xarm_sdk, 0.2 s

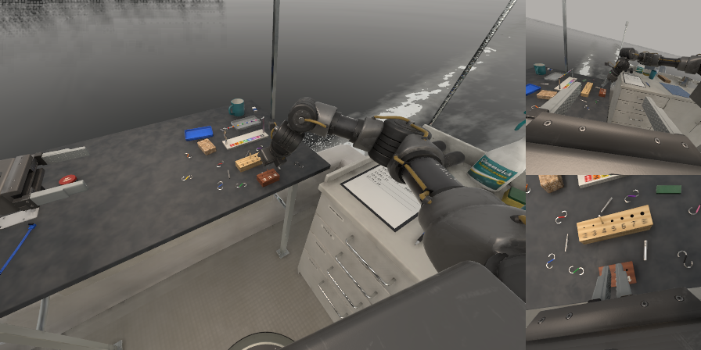R 663 -237 38, 49 11 -87, 21 -98 0, 10. L 539 229 266, 19 -98 -7, -98 -19 -1, 110. Base. Camera 127 -27 549, 67 -24 -71, -33 -94 0
right.set_servo_cartesian([663.3, -237.0, 37.8, -179.9, -29.9, 12.3])
right.set_gripper_position(79)
left.set_servo_cartesian([539.5, 228.7, 265.9, -172.7, -86.0, -86.6])
left.set_gripper_position(850)
base.move(0.0, 0.0, 0.0)

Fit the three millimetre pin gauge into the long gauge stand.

right.set_servo_cartesian([663.5, -236.9, 23.6, -179.9, -29.9, 12.3])
right.set_gripper_position(77)
left.set_servo_cartesian([539.6, 228.6, 265.8, -172.7, -86.0, -86.6])
base.move(-0.1, 0.0, 0.0)
